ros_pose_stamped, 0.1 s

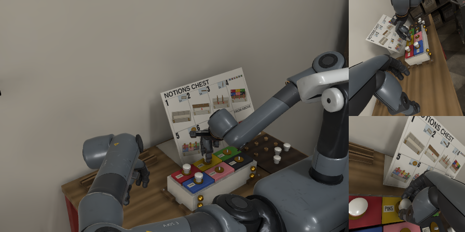R 563 -87 120, 1 3 -100, 89 -45 0, 20, tips 16 26 124, 25 62 125, 6 63 124, -14 43 57. L 438 260 210, 1 0 -100, -52 85 0, 66, tips 17 -6 124, 27 -88 125, 6 -88 125, -13 -40 67. Base. Camera -333 623 936, 73 -47 -50, -54 -84 0
right_pose: {position: {x: 0.5632, y: -0.0868, z: 0.1204}, orientation: {x: -0.853, y: -0.522, z: -0.011, w: 0.008}}
right_gripper: {position: 0.0204}
right_thumb: {thumb_x: 0.0155, thumb_y: 0.0258, thumb_z: 0.1235}
right_index: {index_x: 0.0249, index_y: 0.0623, index_z: 0.1247}
right_middle: {middle_x: 0.0056, middle_y: 0.0631, middle_z: 0.1243}
right_ring: {ring_x: -0.0136, ring_y: 0.0431, ring_z: 0.0568}
left_pose: {position: {x: 0.4380, y: 0.2603, z: 0.2096}, orientation: {x: -0.271, y: 0.962, z: -0.001, w: 0.003}}
left_gripper: {position: 0.0655}
left_thumb: {thumb_x: 0.0166, thumb_y: -0.0057, thumb_z: 0.1238}
left_index: {index_x: 0.0273, index_y: -0.0878, index_z: 0.1250}
left_middle: {middle_x: 0.0056, middle_y: -0.0876, middle_z: 0.1245}
left_ring: {ring_x: -0.0131, ring_y: -0.0403, ring_z: 0.0665}
base: {forward: 0.0000, left: 0.0000, turn_left: 0.000}

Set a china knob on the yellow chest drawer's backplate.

right_pose: {position: {x: 0.5629, y: -0.0843, z: 0.1208}, orientation: {x: -0.943, y: -0.334, z: -0.006, w: 0.007}}
right_gripper: {position: 0.0053}
right_thumb: {thumb_x: 0.0184, thumb_y: 0.0340, thumb_z: 0.1223}
right_index: {index_x: 0.0249, index_y: 0.0564, index_z: 0.1230}
right_middle: {middle_x: 0.0056, middle_y: 0.0592, middle_z: 0.1227}
right_ring: {ring_x: -0.0134, ring_y: 0.0425, ring_z: 0.0574}
left_pose: {position: {x: 0.4378, y: 0.2605, z: 0.2090}, orientation: {x: -0.271, y: 0.963, z: -0.001, w: 0.003}}
left_gripper: {position: 0.0658}
left_thumb: {thumb_x: 0.0168, thumb_y: -0.0057, thumb_z: 0.1238}
left_index: {index_x: 0.0278, index_y: -0.0884, index_z: 0.1250}
left_ring: {ring_x: -0.0132, ring_y: -0.0403, ring_z: 0.0666}
base: {forward: 0.0000, left: 0.0000, turn_left: 0.001}
